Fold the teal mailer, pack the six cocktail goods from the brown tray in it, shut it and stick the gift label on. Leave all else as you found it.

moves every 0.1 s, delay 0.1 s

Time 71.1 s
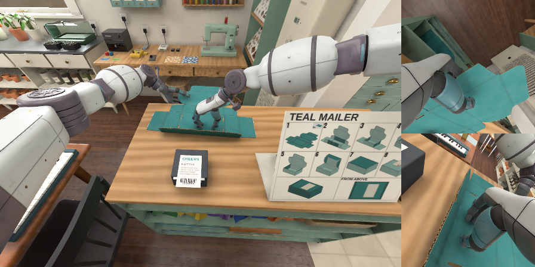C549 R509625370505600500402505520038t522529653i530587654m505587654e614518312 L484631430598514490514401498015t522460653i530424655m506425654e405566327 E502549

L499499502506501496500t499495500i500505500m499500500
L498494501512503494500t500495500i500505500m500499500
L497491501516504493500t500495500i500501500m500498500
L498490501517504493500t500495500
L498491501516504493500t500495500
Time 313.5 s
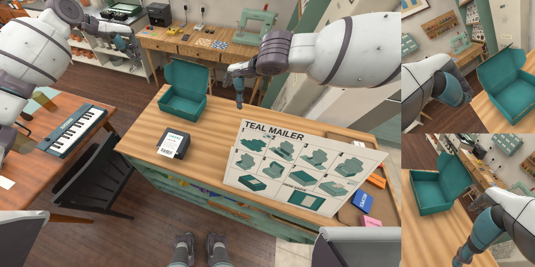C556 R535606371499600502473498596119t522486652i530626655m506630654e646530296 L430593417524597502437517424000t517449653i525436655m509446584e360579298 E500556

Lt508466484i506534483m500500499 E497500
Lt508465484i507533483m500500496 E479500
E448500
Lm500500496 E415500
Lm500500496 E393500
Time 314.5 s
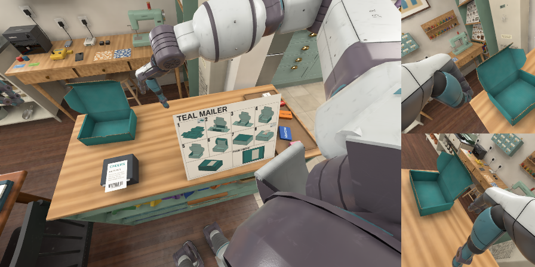C556 R450606367499600501424498565119t522486652i530625655m506630654e584530367 L337593346519597515491517402000t516447652i526438654m509444579e346579208 E466556

hold
hold
hold
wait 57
R515484500
R531468499
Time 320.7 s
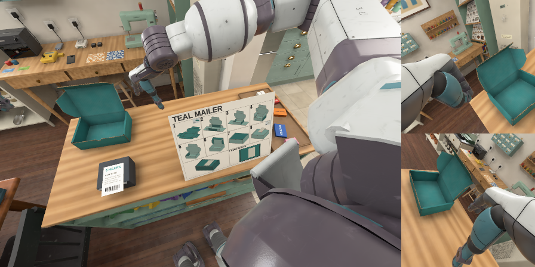C556 R448606366499600501422499563119t522486652i530625655m506630654e581530369 L334593342519597516493517402000t516447652i526438654m509444579e347579204 E464556

R543463498
R548470498500499500500t500506501i500502499m500498500e552493477
R550474499499498499500t500510501i500498499m500494500
R550475499499496499500t500512501i500495499m500491500
R550478499499495499500t499511500i500493499m500490500 L499502500
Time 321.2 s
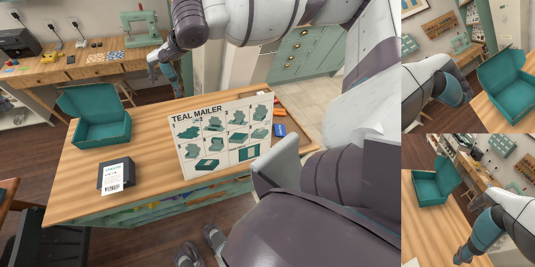C556 R470589365498600501421498561111t522494653i530622656m506627654e605527359 L334593342519597516493517402000t516447652i526438654m509444579e346579205 E464556

R551479499500495499500t499511500i500492499m500489500
R553480499500495499500t500506500i500490500m500489500
R554481498499495500500t500505500i500495500m500495500
R554482499499495500500i500496500m500495500
R554483499499495499500t500504500m499500500
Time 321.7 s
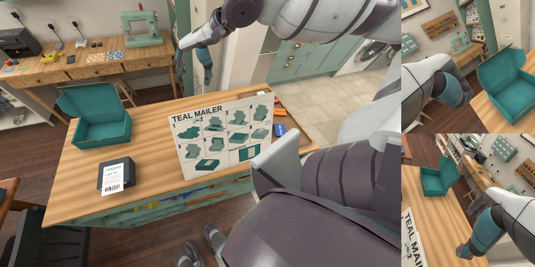C556 R498578364498600501416498554085t522506653i530611654m506613654e633535338 L334593342519597516493517402000t516447652i526438654m509444579e347579204 E464556

R553485499499495499500t500509500i500494500m500498500
R553486499499495499500t500500501i500499500m500498500e532526456
R555488499499495499500t500498500e526527456
R556490499499495499500m500498500e523528456
R556491499500495499500e520525456
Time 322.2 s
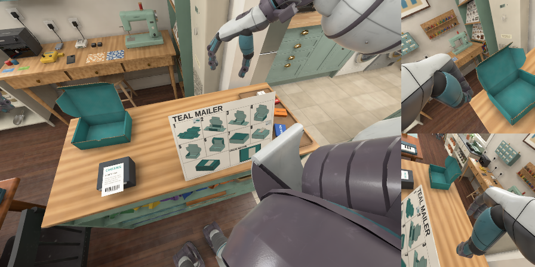C556 R527571362498600501411498546080t521508654i530608654m506610654e652547313 L334594342519597516493517402000t516447652i526438654m509444579e347580204 E464556

R556495498499495499500e516524458
R556497499499496499500e512523461
R555499499499496499500e511522461
R556503499500495499500e509520461
R556510499499495498500e506518465
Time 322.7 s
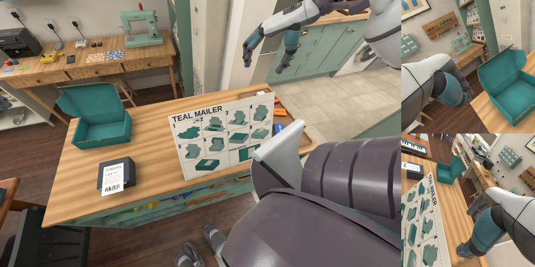C556 R556569362498600501408498539081t521508653i530608654m506609654e660561290 L334592342518597516493518402000t516447652i526438654m509444578e347579204 E464556

R554512499499495499500e505519465
R553518499499495499500e503517467
R550525499500495499500e502516467
R547531500500495498500e501514470
R542536499500495498500e499513474
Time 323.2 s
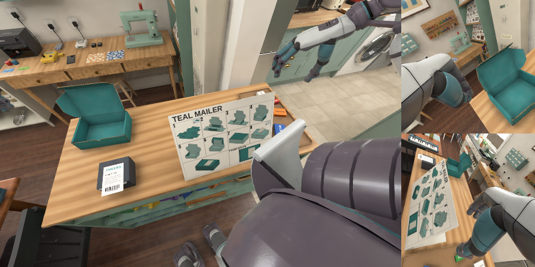C556 R583579360498600501405498530081t521508653i530608654m506609654e661571271 L334593342519597516493517402000t516447652i526438654m509444579e347579204 E464556

R537541499499496499500e499511475
R531545500499496499500e499511477
R526549500500495499500e498510481
R521551499500495499500e497511484
R517552499500496499500e497510486
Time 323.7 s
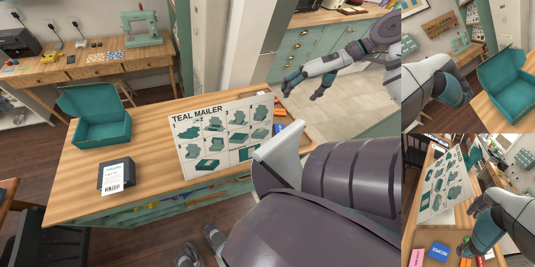C556 R601602360499600500402499521081t521508653i530608654m506609654e660578258 L334593342519597516493517402000t516447652i526438654m509444578e347579204 E464556

R513553500501497499500e496510490
R509554500501497499500e496511491
R506553499e496510492
R504548499e496510493
R502540499500500500500e496510496
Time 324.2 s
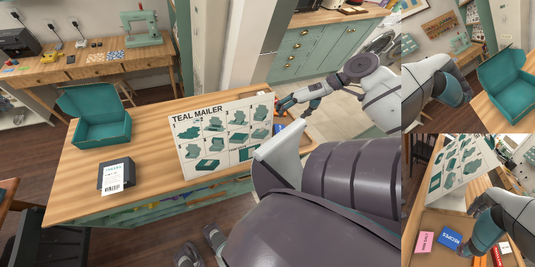C556 R606630360500600500401500516081t521508653i530608654m506609654e659583252 L334593342519597516493517402000t516447652i526438654m509444578e347579204 E464556

R501529500e496509499
R501516500
hold
hold
hold
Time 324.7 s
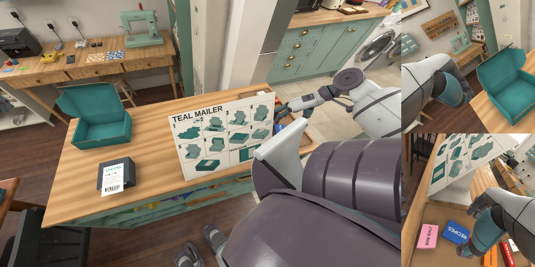C556 R607641359500600500401500516081t521508653i530608654m506609654e657587251 L334593342519597516493517402000t516447652i526438654m509444578e347579204 E464556

R498509497e504491498
R497518494e506485497
R498521495e504490497
R500519497e500500498
R500515500
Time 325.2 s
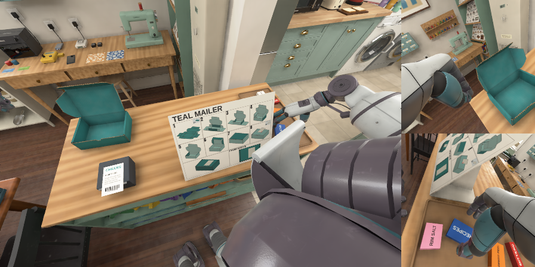C556 R606648358500600500401500516081t521508653i530608654m506609654e659583250 L334594342519597515493517402000t516447652i526438654m509444579e347579204 E464556

R500513500
R500511499
R500508500
R500504500
hold
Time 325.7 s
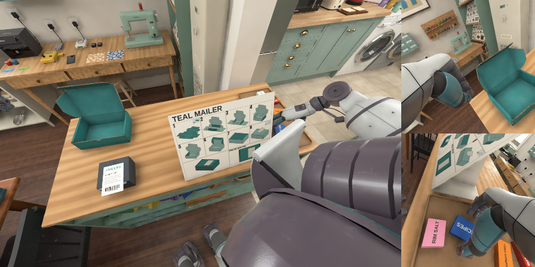C556 R606654358500600500401500516081t521508653i530608654m506609654e658584251 L334594342519597516493517402000t516447652i526438654m509444578e347579204 E464556

hold
hold
R500501500
R500503501
R500504501
R500504500
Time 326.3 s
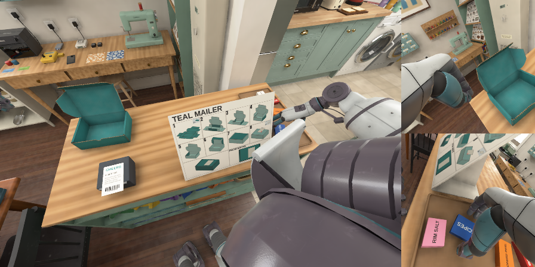C556 R606655358500600500401500516081t521508653i530608654m506609654e658585251 L334594342519597516493517402000t516447652i526438654m509444578e347579204 E464556

R500504499
R500504500
R500504500
R500500500
hold
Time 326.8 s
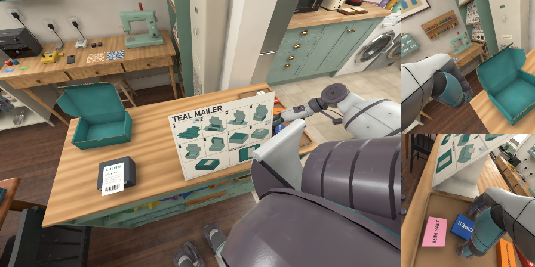C556 R606656358500600500401500516081t521507653i530608654m506608654e658585251 L334594342519597516493517402000t516447652i526438654m509444578e347579205 E464556

hold
hold
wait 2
Rt500504500i500496500m500497500
Rt500508500i500492500m500493500
R500500500t500511500i500489500m500490500
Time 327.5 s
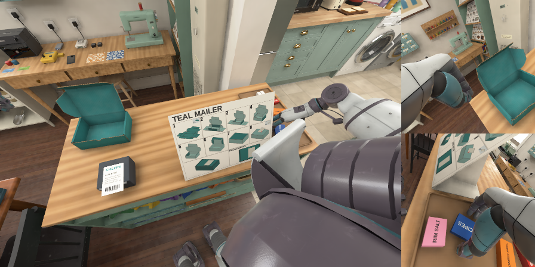C556 R606656358500600500401500516078t521509653i530606654m506608654e658585251 L334594342519597516493517402000t516447652i526438654m509444578e347579204 E464556

Rt500512500i500489500m500488500
R500498500t500511500i500489500m500488500
R500494500t500510500i500495500m500490500
R500488500t500497500i500501500m500496500
R500482500t501510498i500493499m500498499
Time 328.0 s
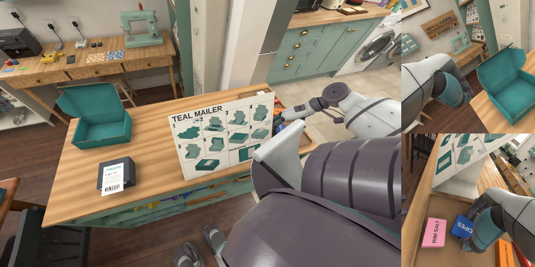C556 R606654358500600500401500516052t522521654i530593655m506593655e658584251 L334594342519597516493517402000t516447652i526438654m509444578e347579204 E464556

R500483500t501524495i500484497m500494498
R500491500t502534492i500478495m500490497
Rt502529492i500480495m500488497
Rt499486504i500510503m500502502
hold
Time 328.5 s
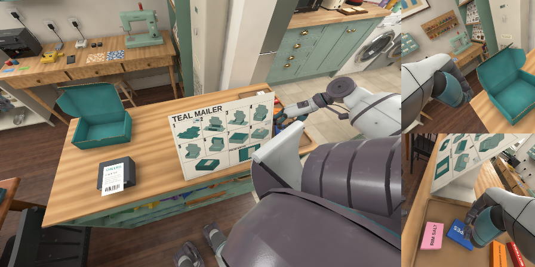C556 R606649358500600500401500516003t524553646i530571650m506582651e659582251 L334594342519597516493517402000t516447652i526438654m509444579e347579204 E464556

hold
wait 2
Rt500501500i500498500m500498500
Rt500498500i500501500m500501500
Rt500495500i500505500m500505500
Rt500491500i500509500m500509500
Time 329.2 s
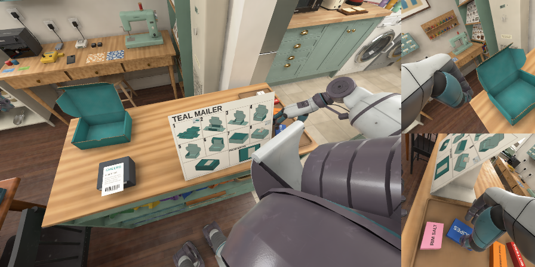C556 R606649358500600500401500516040t522528653i530588655m506588655e659582251 L334594342519597516493517402000t516447652i526438654m509444578e347579204 E464556

Rt500489500i500511500m500511500
Rt500488500i500511500m500511500
Rt500488500i500511500m500511500
Rt500491500i500509500m500509500
hold
